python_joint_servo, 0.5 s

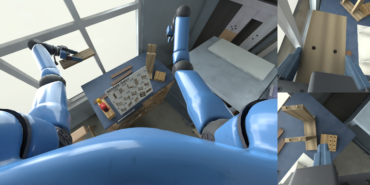R joints 5 63 57 1 -98 -1, 795 -275 1285, 37 -2 -93, -6 -100 0, 0. L joints 34 62 38 46 -96 -81, 716 459 1224, 42 -57 -70, -81 -59 0, 89. Torso joints 835. Base. Head -2 62. Camera 95 -2 1742, 47 -2 -88, -4 -100 0
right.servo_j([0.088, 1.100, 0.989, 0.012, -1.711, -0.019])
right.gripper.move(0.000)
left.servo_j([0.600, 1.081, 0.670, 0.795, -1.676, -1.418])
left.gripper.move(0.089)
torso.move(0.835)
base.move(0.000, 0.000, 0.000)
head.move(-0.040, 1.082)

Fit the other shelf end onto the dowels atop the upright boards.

right.servo_j([0.092, 1.105, 0.974, 0.016, -1.702, -0.022])
left.servo_j([0.596, 1.080, 0.677, 0.793, -1.676, -1.412])
left.gripper.move(0.079)
base.move(0.020, -0.028, 0.000)
